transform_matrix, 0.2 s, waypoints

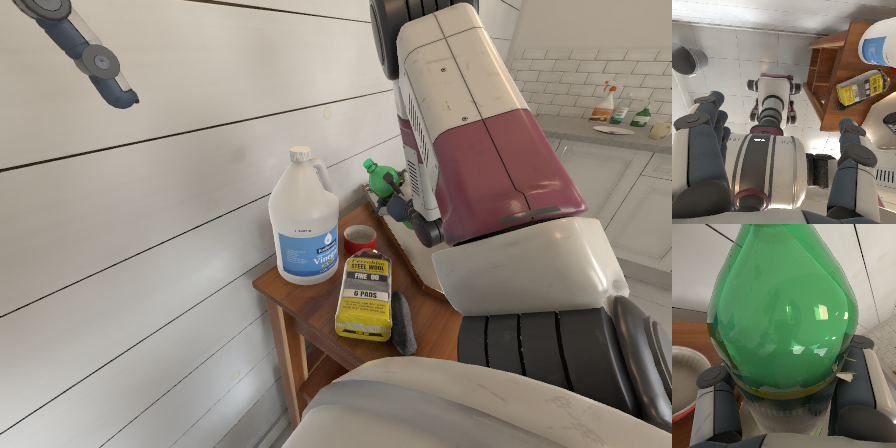R 419 -669 149, 75 -64 -18, -38 -64 67, 34, tips 0 -26 142, 23 25 145, 0 26 145, -23 27 145. L 384 -68 444, 0 0 -100, 0 -100 0, 126, tips 0 76 145, 23 -74 147, 0 -74 147, -23 -74 147. Camera 134 -71 464, 52 -66 -54, -79 -61 0
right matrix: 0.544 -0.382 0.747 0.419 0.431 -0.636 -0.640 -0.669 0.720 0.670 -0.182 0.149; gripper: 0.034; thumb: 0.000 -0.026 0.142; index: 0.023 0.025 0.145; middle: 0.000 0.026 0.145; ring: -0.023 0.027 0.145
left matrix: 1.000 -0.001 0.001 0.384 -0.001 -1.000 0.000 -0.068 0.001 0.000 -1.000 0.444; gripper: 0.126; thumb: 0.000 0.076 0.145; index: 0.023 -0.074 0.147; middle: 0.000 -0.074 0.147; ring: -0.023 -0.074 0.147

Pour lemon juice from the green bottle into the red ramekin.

right matrix: 0.572 -0.383 0.726 0.412 0.436 -0.607 -0.664 -0.669 0.695 0.696 -0.180 0.149; gripper: 0.019; thumb: 0.000 -0.003 0.135; index: 0.023 0.014 0.143; middle: 0.000 0.014 0.143; ring: -0.023 0.014 0.142
left matrix: 1.000 -0.001 0.001 0.384 -0.001 -1.000 -0.001 -0.067 0.001 0.001 -1.000 0.444
